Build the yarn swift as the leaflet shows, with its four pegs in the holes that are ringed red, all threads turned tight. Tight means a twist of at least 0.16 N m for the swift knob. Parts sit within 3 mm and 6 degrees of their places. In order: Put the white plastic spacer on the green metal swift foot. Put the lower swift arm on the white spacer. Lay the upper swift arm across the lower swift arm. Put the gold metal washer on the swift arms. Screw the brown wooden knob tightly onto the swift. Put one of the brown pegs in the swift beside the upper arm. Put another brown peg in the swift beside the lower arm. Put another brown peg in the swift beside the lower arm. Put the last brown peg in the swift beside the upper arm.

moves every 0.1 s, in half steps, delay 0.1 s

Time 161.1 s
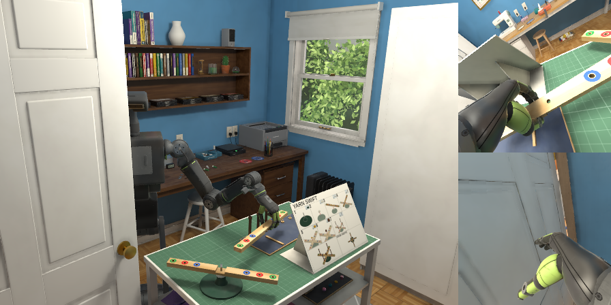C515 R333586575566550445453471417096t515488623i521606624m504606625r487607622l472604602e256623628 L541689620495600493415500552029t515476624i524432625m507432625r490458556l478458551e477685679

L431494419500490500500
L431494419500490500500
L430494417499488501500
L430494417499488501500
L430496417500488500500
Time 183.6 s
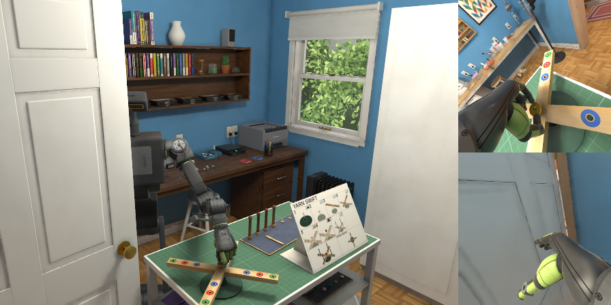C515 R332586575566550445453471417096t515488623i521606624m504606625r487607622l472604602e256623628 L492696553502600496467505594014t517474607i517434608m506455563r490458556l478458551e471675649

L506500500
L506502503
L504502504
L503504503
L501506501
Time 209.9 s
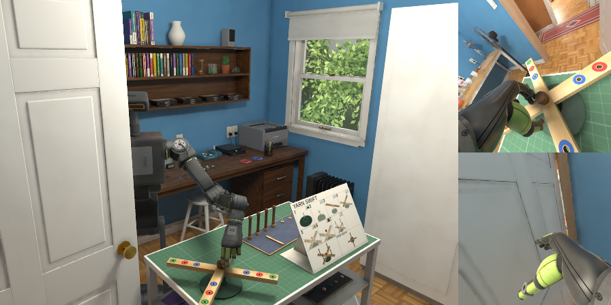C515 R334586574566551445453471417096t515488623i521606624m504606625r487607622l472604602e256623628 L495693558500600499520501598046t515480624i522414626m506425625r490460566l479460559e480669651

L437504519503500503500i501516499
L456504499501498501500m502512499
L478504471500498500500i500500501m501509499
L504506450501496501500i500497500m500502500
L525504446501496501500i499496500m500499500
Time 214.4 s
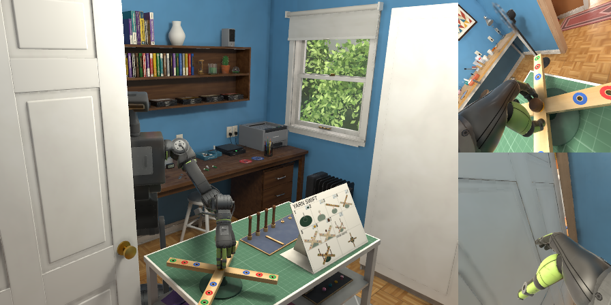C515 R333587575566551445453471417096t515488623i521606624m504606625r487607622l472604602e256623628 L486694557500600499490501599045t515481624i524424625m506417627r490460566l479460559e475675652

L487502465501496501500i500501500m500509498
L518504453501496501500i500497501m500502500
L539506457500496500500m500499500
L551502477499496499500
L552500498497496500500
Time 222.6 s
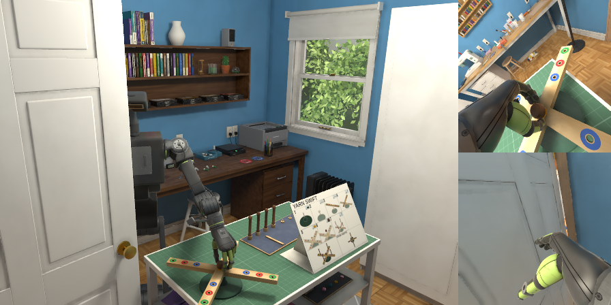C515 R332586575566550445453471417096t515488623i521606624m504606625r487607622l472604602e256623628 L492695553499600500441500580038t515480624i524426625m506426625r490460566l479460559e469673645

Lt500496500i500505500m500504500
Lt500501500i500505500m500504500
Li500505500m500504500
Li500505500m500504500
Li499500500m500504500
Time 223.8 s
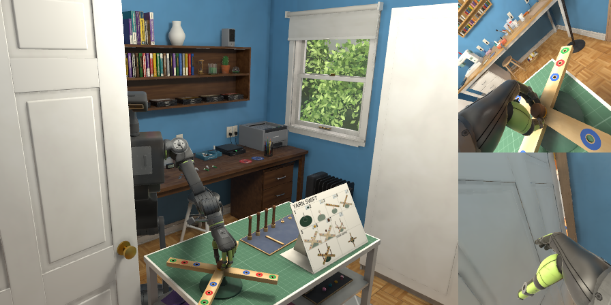C515 R333586575566550445453471417096t515488623i521606624m504606625r487607622l472604602e256623628 L492695553500600500440500580026t515477624i524435626m506436625r490460563l479460557e469673645

Lt503469489i497517494m499515493l501499498
L499502501t504466488i497520494m500517493r500500497l500500498
Li497520493l500500498
L499502501500508500500r500499497l500500498
L497502503500514500500t504462485i497522492m498519491l500499498
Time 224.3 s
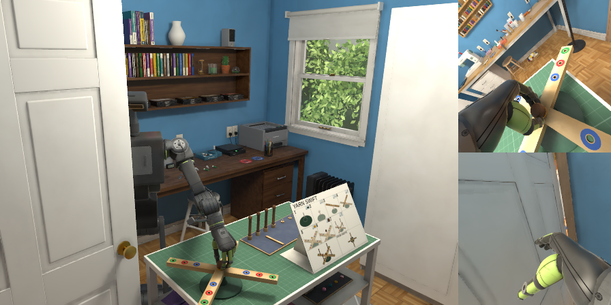C515 R333586575566550445453471417096t515488623i521606624m504606625r487607622l472604602e256623628 L492695553500600500442500581026t515477624i524435626m507436625r490460559l479460554e469673645

L496502501500512500500t504458482i496524491m498520490r500499498l500499498
Lt505455478i496526489m498522488r500499498l500499498
hold
Lr500499499l500499499
Lt505458481i494523490m502520490r499499499
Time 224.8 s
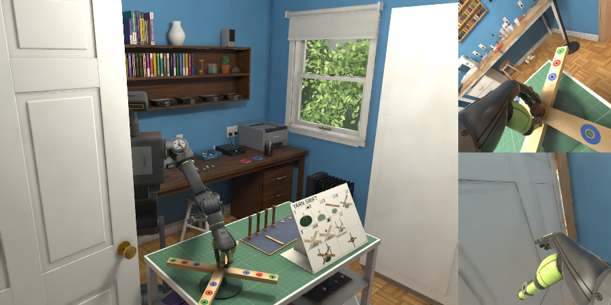C515 R333586575566550445453471417096t515488623i521606624m504606625r487607622l472604602e256623628 L491695553500600500446500584023t515475624i527437626m503437625r490458556l478459551e469674646

Lt504466487i493519493m502517492l500499499
L497502500499504501500t505460482i493523491m501520490r500499499
L494502500499512501500t506456479i493525489m499523488
L497502500500518500500r500499500
L499502501500518500500
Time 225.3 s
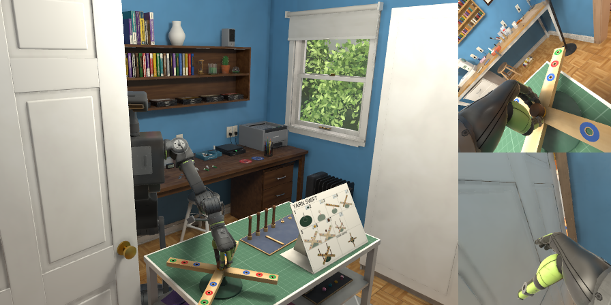C515 R332586575566550445453471417096t515488623i521606624m504606625r487607622l472604602e256623628 L490695553500600500453500588024t515475624i517434626m499438625r490457555l478458550e470673646

L501500504500514500500t506456479i503528489
Lt502457479
hold
Lt498457479i501529487
hold
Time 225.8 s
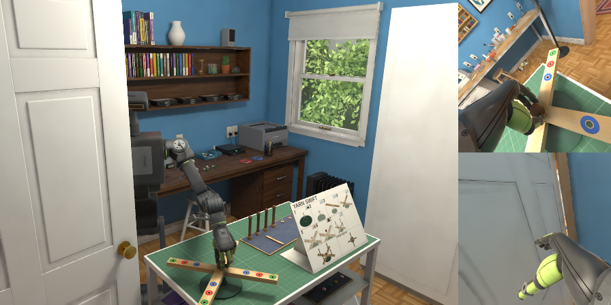C515 R333586575566550445453471417096t515488623i521606624m504606625r487607622l472604602e256623628 L491695553500600500458500591022t519474624i519434626m499439624r490457556l478458550e471673647

L496502499500504500500t497458480i500529488m506520489
L493502499500512500500
L492500500499518501500
L492502500500520503500t498457480m505522488
L493502501501516501500
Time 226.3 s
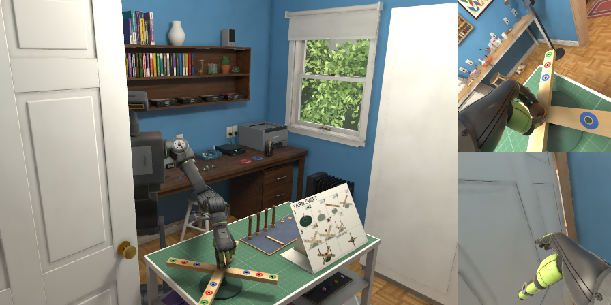C515 R333586575566550445453470417096t515488623i521606624m504606625r487607622l472604602e256623628 L491695553500600500468500595024t517475624i518434626m501438625r490457556l478458550e473673647

L493500501500508500500t497457480
hold
Lt497457479m501523488
hold
L494502503499506501500
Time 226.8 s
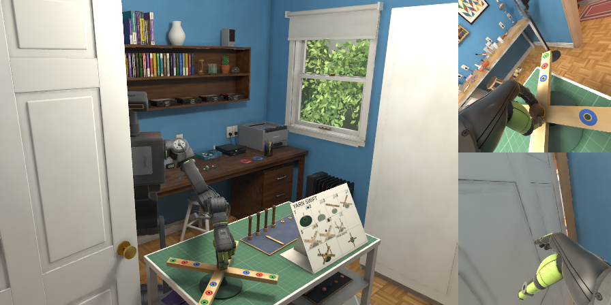C515 R333586575566550445453471417096t515488623i521606624m504606625r487607622l472604602e256623628 L490695553500600500471500596025t514476624i518435626m506435626r490457556l478458550e473673648

L494502503500514500500
L496500504501518501500i502525489m498523488
L497500506501520501500
L497500506500516500500
L503500503500508500500i495514494m504527485
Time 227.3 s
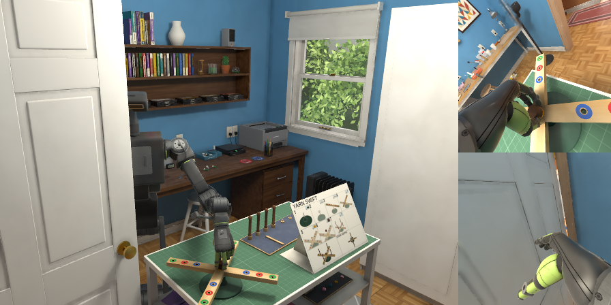C515 R332586575566550445453471417096t515488623i521606624m504606625r487607622l472604602e256623628 L489695553500600500484500599019t509474623i526447622m499434626r490457556l478458550e474672648

Lt505457480i495508497m505530484
hold
Lt506458480i496510495m502530484
L509500503t503477493i498505498m499516494
Lt501500500i501500500m497501500
Lt501502500i501498500m498498500
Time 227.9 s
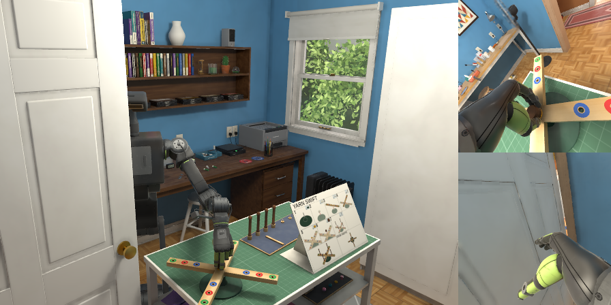C515 R332587575566550445453471417096t515488623i521606624m504606625r487607622l472604602e256623628 L488695553499600500485500599020t508475623i523445623m506433626r490457556l478458550e474672648

Lt501503500i501496500m499496500
Lt502508500i502485501m499490499r500501502l500501501
Lt504513500i500476501m501486498r500503504l501503503
Lt505509501i500475501m502492499r500501505l500502503
Lt504503501i498488501r500501503l501502506
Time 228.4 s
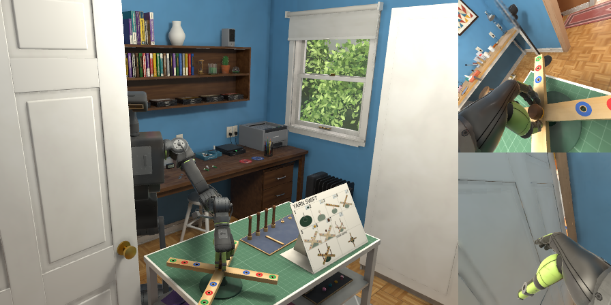C515 R333586575567550445453471417096t515488623i521606624m504606625r487607622l472604602e256623628 L490695553499600500485500599048t511486624i526426624m504420625r490459558l478460552e475672648

Li499499501r500499504
Lm501501500r500500504l501500503
Lt501499500m501501500l500500502
Lt501499500r500500502l500500502
Lr500500502
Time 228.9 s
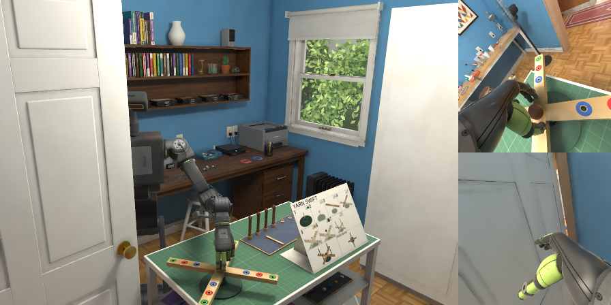C515 R333586575566550445453471417096t515488623i521606624m504606625r487607622l472604602e256623628 L490695553499600500485500599051t515486624i524421625m506420625r490459564l478461558e475671648

Lr500501501
Lr500501501
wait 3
L503502503500482500500t500496500i500504500m500504500
L504502501500464500500t501488499i499506500m500505499r500500499
L504502501500454500500t500496500i500503500m500503500r500500501
L504502501501450499500t501486498i499508499m500507499r500500499l501500499
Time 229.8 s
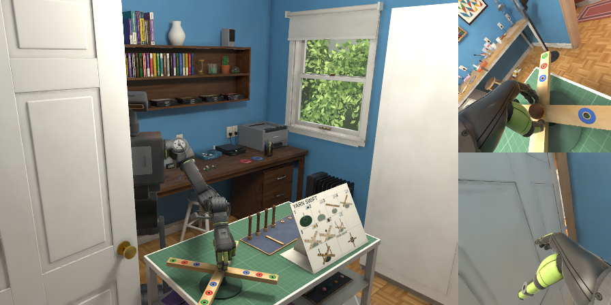C515 R333586575566550445453471417096t515488623i521606624m504606625r487607622l472604602e256623628 L490695553499600500464500593038t515478624i524425625m506425625r490460565l478461559e472673647

L504502501501456499500t500503500i500499500m500500501r500500501l501500500
L503502503500470500500i500499500
L503502503500482500500t500506501l500500501
L501502501500490500500
Lt500501500
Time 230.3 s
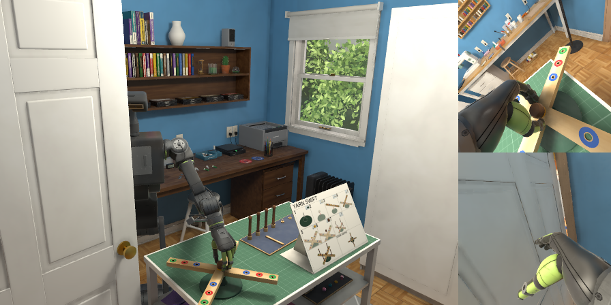C515 R332586575566550445453471417096t515488623i521606624m504606625r487607622l472604602e256623628 L491695553499600500441499581041t515481624i524425625m506425626r490460566l479461559e469674645

hold
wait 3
Lt500495500i500505500m500506500
hold
Li500505500m500506500
Lt500496500i500505500m500506500
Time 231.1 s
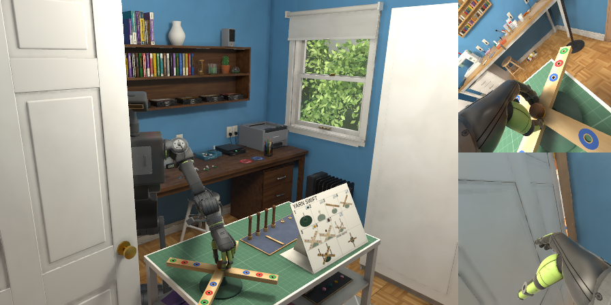C515 R332586575566550445453471417096t515488623i521606624m504606625r487607622l472604602e256623628 L491695553499600500441500581032t515478624i524430625m506431626r490460566l479461560e468674645

Lt500501500i500505500m500506500
Li500505500m500501499
Li500505500m500500499
Lt500491499i499503499m500506498r500500499
Lt502474493i498511496m499514495r500500497l500500498
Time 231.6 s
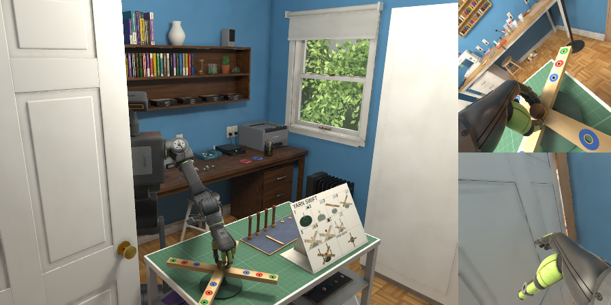C515 R333587575566550445453471417096t515488623i521606624m504606625r487607622l472604602e256623628 L491695553499600500441500581029t515478624i524435626m506433625r490460566l479461560e468673645

Lt503465488i498516494m499518493l501500497
L501502504r500500497
L504500504t504465487i498517494m500519492r500500497l501499497
Lt503468488i497516494m500518492r500500497
Lr500500497l500500498
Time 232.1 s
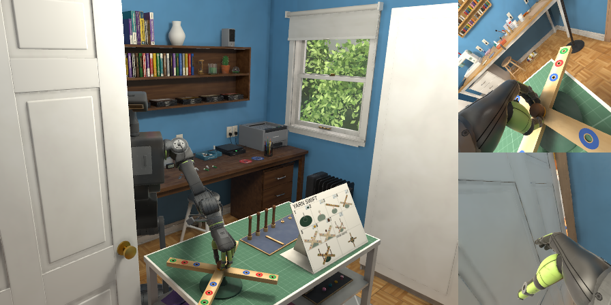C515 R332587575566550445453471417096t515488623i521606624m504606625r487607622l472604602e256623628 L491695553499600500441500581025t515475624i525436625m507434625r490460561l479460555e469674645

L503500503500502500500r500500497l500500498
L503500503500510500500t503466487i497517494m498519492l500500498
L503500503499512499500t504462484i497519493m498521491r500499497l500499498
L503500503499508499500t504458480i497522491m498523489l500499498
Lt504456479
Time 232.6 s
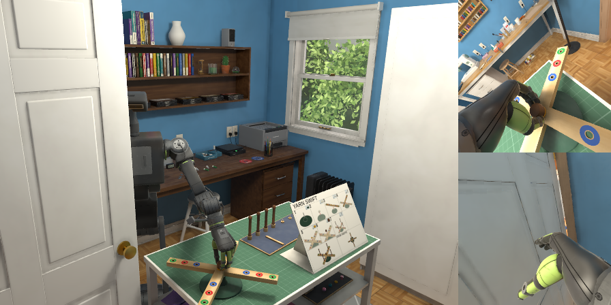C515 R332586575566550445453471417096t515488623i521606624m504606625r487607622l472604602e256623628 L491695553500600500446500584024t517475624i524436625m504436625r490459558l479459552e470674646

L503500503i496523491r499499499l500499499
Lm505518491l500499499
L500500500500504500500
L496500499500512500500t501457479i495525490r500499499
L493502496499518501500
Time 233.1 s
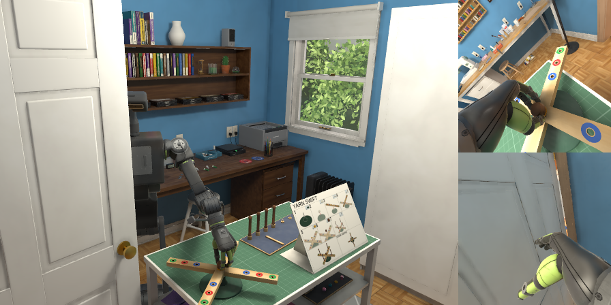C515 R333586575567550445453471417096t515488623i521606624m504606625r487607622l472604602e256623628 L492695554500600500449500586023t520474624i525434625m502439625r490458556l478458551e470673646

L491502497499520501500
L491500497499516501500
Lt496458480i496527489m503519490r500499500
hold
Lt495457479i495526489
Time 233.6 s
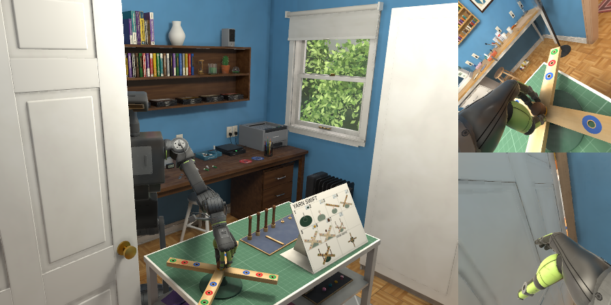C515 R333586575566550445453471417096t515488623i521606624m504606625r487607622l472604602e256623628 L492695554501600500457500590023t521475624i528435625m505438625r490457556l478458551e471673647

hold
Lt496476493i495513496m500510496
Lt501500500i501500500m499500500
Lt501502500i501498500m500498500
L489502497t501503500i501496500m500495500
Lt500507499i499489499m501489499r500501502l500501501
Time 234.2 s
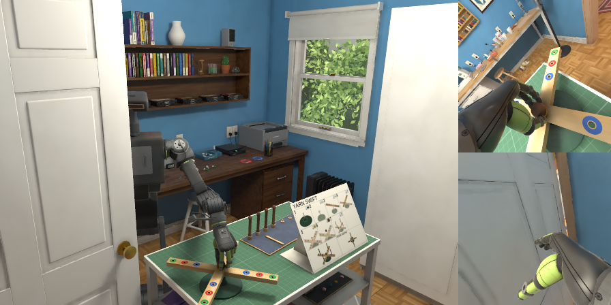C515 R333586575566550445453471417096t515488623i521606624m504606625r487607622l472604602e256623628 L492695553501600500457500590027t519478625i529434626m504436626r490457556l478458551e471673647

Lt497512499i498487500m501483499r500500504l501503503
Lt496508500i496490500r500501504l500501504
Lt496503500i496495500m501494500r500503504l500501503
Li497499500r500502504l500499504
Lr500501505l501501504
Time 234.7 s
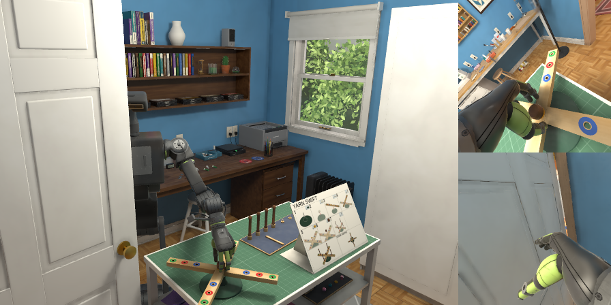C515 R332586575566550445453471417096t515488623i521606624m504606625r487607622l472604602e256623628 L490695553500600500458500591053t517487624i525421625m506418625r490459561l478460555e471673647

Lt499499500l501501504
Lr500500502
Lr500500501
hold
hold
L503502503500490500500t500496500i499502500m500501500
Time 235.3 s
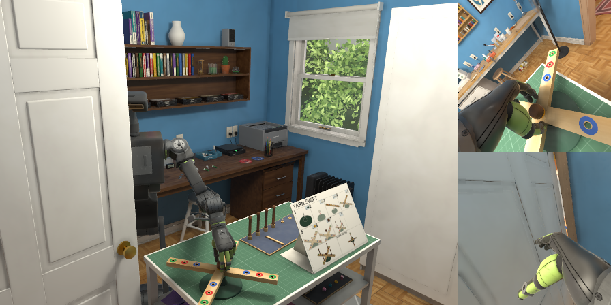C515 R333586575566550445453471417096t515488623i521606624m504606625r487607622l472604602e256623628 L490695553500600500458500591050t515486624i524421625m506420625r490460566l479461559e471673647

L503502503501478501500t501481498i499509499m500508499r500500498l500500499
L501500501501476501500t500495500i500503500m500502500r499500500l500499500
L504500501500478500500t501480496i499511498m500511498r500500498l500499499
L504500501499484499500t500506501i500498501m500500501r500500501l500500501
L501502501499490499500t500507501
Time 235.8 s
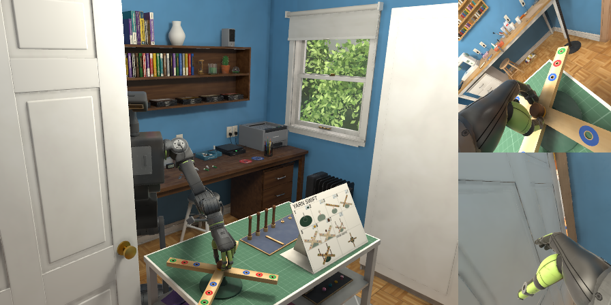C515 R332586575566550445453471417096t515488623i521606624m504606625r487607622l472604602e256623628 L491695553499600500442500581031t515476624i523430624m506429624r490460565l478460559e469674645

L503502500500496500500t500509501i501495501
Lt500504500
Lt499500500
Lt500498500
hold
hold
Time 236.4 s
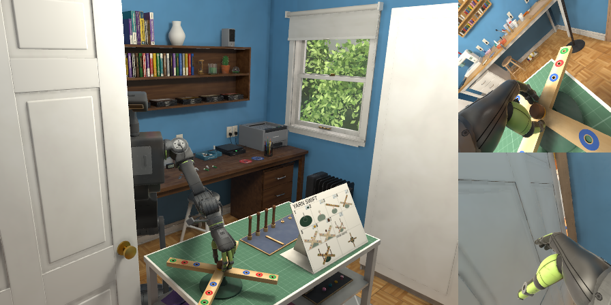C515 R333586575566550445453471417096t515488623i521606624m504606625r487607622l472604602e256623628 L491695553499600500441500580042t515482624i524425625m506425625r490460566l478461560e468673645

hold
Lt500495500i500505500m500505500
hold
Lt500495500i500505500m500505500
Lt500499500i500505500m500505500
Lt500501500i500505500m500505500
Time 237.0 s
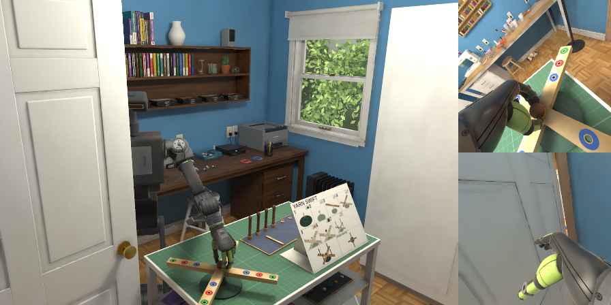C515 R332586575566550445453471417096t515488623i521606624m504606625r487607622l472604602e256623628 L491695553499600500441499580032t515478625i524430625m506430625r490460566l478461560e468673645

Li500505500m500505500
Li500505500m501500500
Lt500491498i499504499m500504498
Lt502472492i498512496m500512495r500500498l501500498
Lt503465488i497516494m499517493r500500497
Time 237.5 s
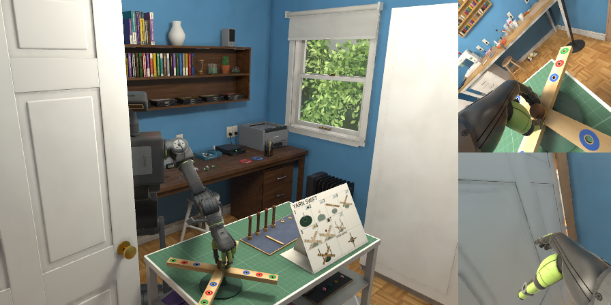C515 R333587575566550445453471417096t515488623i521606624m504606625r487607622l472604602e256623628 L491695553499600500441499580027t515477624i524435625m506434625r490460565l479461559e468673645

Ll501500497
L501500504i498517494m499517493r500500497l501500497
Lr500500497
Ll501500498
Lr500500497l500500498
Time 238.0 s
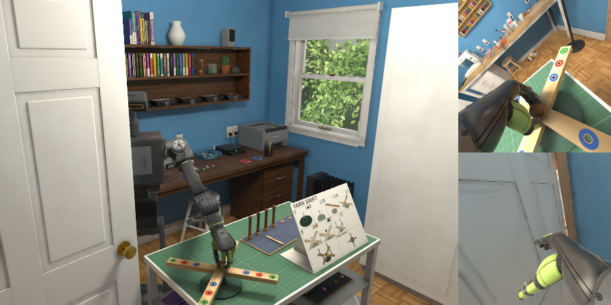C515 R333587575566550445453471417096t515488623i521606624m504606625r487607622l472604602e256623628 L491695553499600500441500580025t515475624i525436625m506434625r490460561l479461556e468674645

L501500504500508500500l500500498
L501500504500514500500t503464486i496519493m499519492r500499497l500500498
Lt503460482i496521491m499521490l500499498
L503500503500504500500t503456479i496523490m499523489
Lr500499499
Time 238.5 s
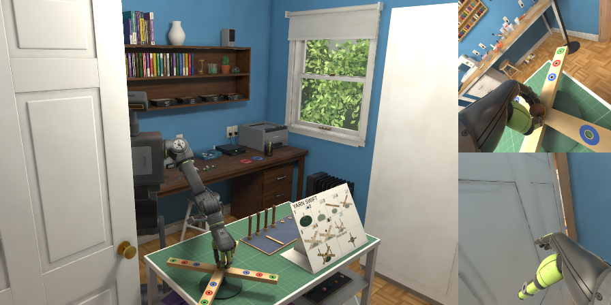C515 R332586575566550445453471417096t515488623i521606624m504606625r487607622l472604602e256623628 L491695553500600500446499584024t517475624i525436625m506435625r490459557l479460552e469674646

Ll500499499
L501500504499502501500r499499499
L501500504499508501500
L503500503500516500500
L501500504500520500500t501457479r500498499l500499499
L501500504499518499500
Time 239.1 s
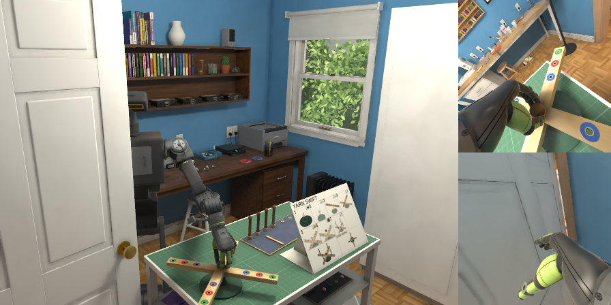C515 R333586575566550445453471417096t515488623i521606624m504606625r487607622l472604602e256623628 L491695553499600500450500587024t518475624i525436625m506435625r490458557l478459551e470673646

L501500504499512499500
hold
hold
L499500501499510501500t497457479i496524490
L499500501499518501500
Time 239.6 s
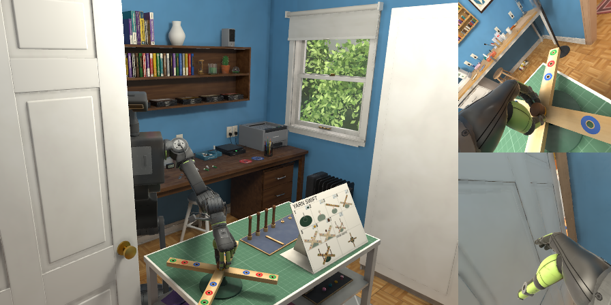C515 R333586575566550445453471417096t515488623i521606624m504606625r487607622l472604602e256623628 L491695553500600500458500591024t520474624i525435625m505435625r490457556l478458550e472673647

L497500503500520500500
L499500501500518500500t496458480i493522491
L499500501500514500500
hold
hold
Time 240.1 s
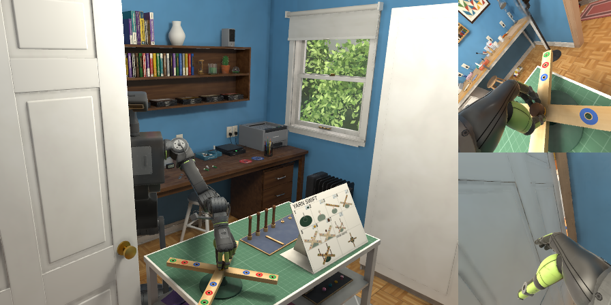C515 R333586575566550445453471417096t515488623i521606624m504606625r487607622l472604602e256623628 L491695553500600500471500596023t520474624i525436625m504435625r490457556l478458550e473673648

Lt495458480i496524490
hold
L503500503499508501500t494458480
L503500503499516501500
L504500504500520500500
L504500504500520500500t492458480
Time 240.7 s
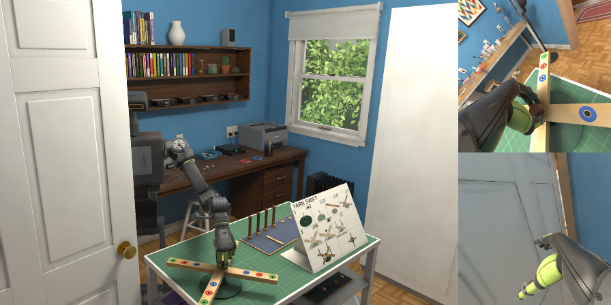C515 R332586575566550445453471417096t515488623i521606624m504606625r487607622l472604602e256623628 L491695553499600499478500597023t520474624i523436625m504435625r490457556l478458550e474672648

hold
L503500503500506500500
Lt490458479
hold
L504500504500504500500
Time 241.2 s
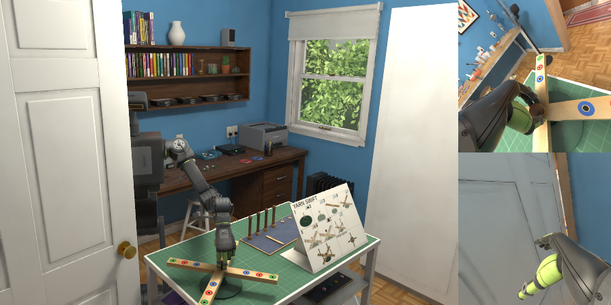C515 R332587575567550445453471417096t515488623i521606624m504606625r487607622l472604602e256623628 L491695553499600500484500599023t520474624i522436625m504435625r490457556l478458550e475672648

L506500506500510500500
L507500504500516500500
L507500504500520500500
L507500504500520500500
L507500504500514500500
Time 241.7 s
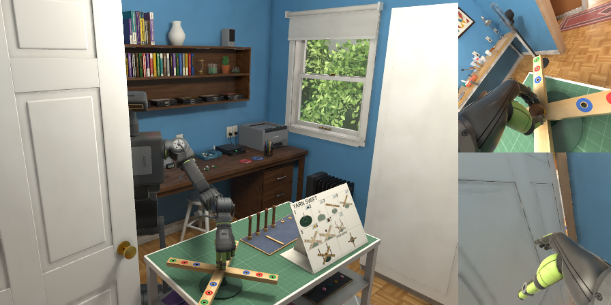C515 R332587575566550445453471417096t515488623i521606624m504606625r487607622l472604602e256623628 L490695553499600500493500600023t520473624i522436625m505435625r490457556l478458550e476671648

hold
hold
L509500506501510499500
L509500506501518499500
L509500506500522500500
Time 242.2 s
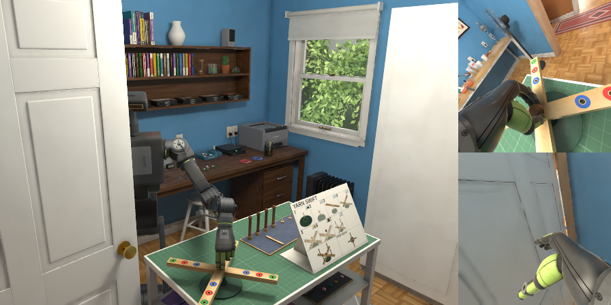C515 R332587575566550445453471417096t515488623i521606624m504606625r487607622l472604602e256623628 L490695553499600500501500600022t521473624i522436625m504435625r490457556l478458550e477669648

L509498506499522499500i498523491
L514498506499514499500i498519492m500523488
hold
Lm502524487
Lt504459480m507521490
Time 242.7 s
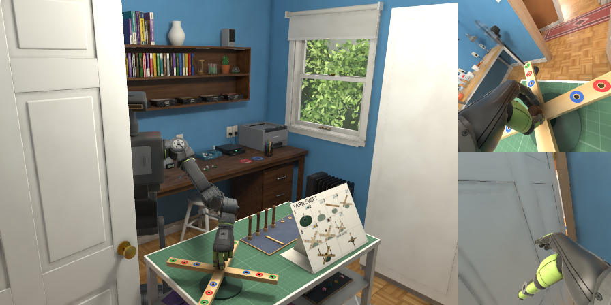C515 R332587575567550445453471417096t515488623i521606624m504606625r487607622l472604602e256623628 L489695553498600500513501599018t517472623i522442623m498435625r490457556l478458550e477669647

hold
Lt503461481i499514494m503523489
Lt499481494i499507498m501511496
Lt497501500i499500500m498500500
Lt496503500i498498500m495499500
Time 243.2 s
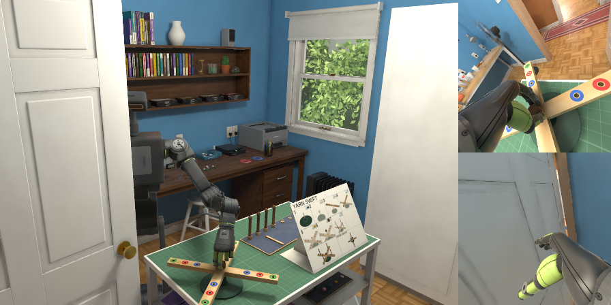C515 R332587575567550445453471417096t515488623i521606624m504606625r487607622l472604602e256623628 L490695554499600499514501599018t521470624i524442624m506433626r490457556l478458550e477668647

L514500503t497505500i499497500m498497500
Lt496512499i499488500m499489499r500502502l500501502
Lt495513500i500485500m502488499r500501504l500501503
Lt496510500i499484500m503494499r500502507l501502506
Lt498503501i500491501m503500500l501501503
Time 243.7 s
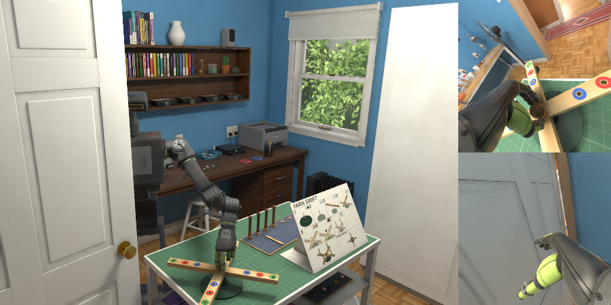C515 R333587575567550445453471417096t515488623i521606624m504606625r487607622l472604602e256623628 L492695554499600499513501599045t516484624i523426624m503421625r490458559l478459553e478668647

Lt499499501i500499501r500500504
Lt500497500r500500502l500500502
L500490503t500498500i501503500m501500500r500500502
L501470501
L501452501500500500500r500500502l500500502
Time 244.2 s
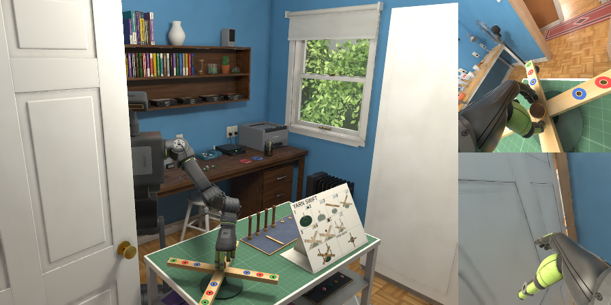C515 R333587575566550445453471417096t515488623i521606624m504606625r487607622l472604602e256623628 L492693554499600500513501599046t515484624i523423625m506423625r490459564l478460557e478667647

L500446503r500501501
L500446503r500501501
L501448501
L501454501l501501501
L501462501
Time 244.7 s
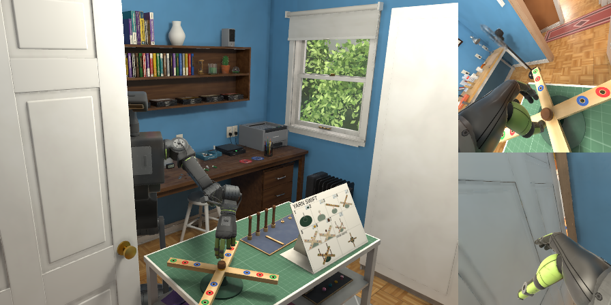C515 R333586575566550445453471417096t515488623i521606624m504606625r487607622l472604602e256623628 L492679554499600500513501599046t515484624i524423625m506423625r490460566l478460559e480662644

L501476501
L501486501
L500494503
hold
hold
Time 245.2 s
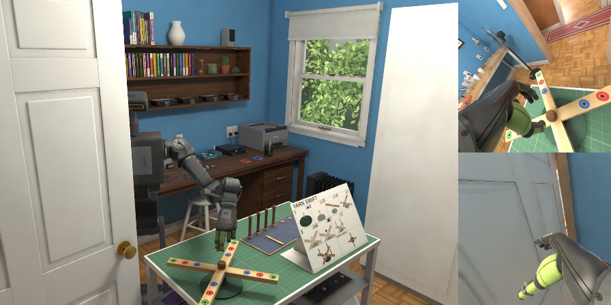C515 R333586575566550445453471417096t515488623i521606624m504606625r487607622l472604602e256623628 L492673554499600500513500599046t515484624i524423625m506423625r490460566l479461560e481660643

hold
Lt500501500i500498500m500501500
Lt500507501i498490501m499512495
Lt500518501i495480501m499529476
Lt500524499i493477499m499529462
Lt500521498i494482498m499519459
Li495489497m500508473
